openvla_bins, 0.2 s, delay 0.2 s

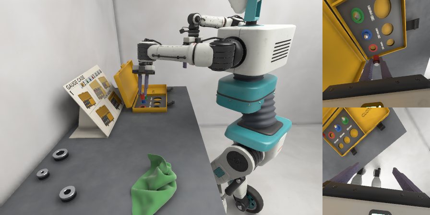R 198 -276 1141, 3 90 43, 76 -31 58, 128. L -112 -84 1079, -5 100 7, 97 7 -24, 24. Base. Camera 497, -3 -90 -43

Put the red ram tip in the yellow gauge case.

128 128 128 128 128 128 255 128 137 132 128 128 128 0 128 128 128
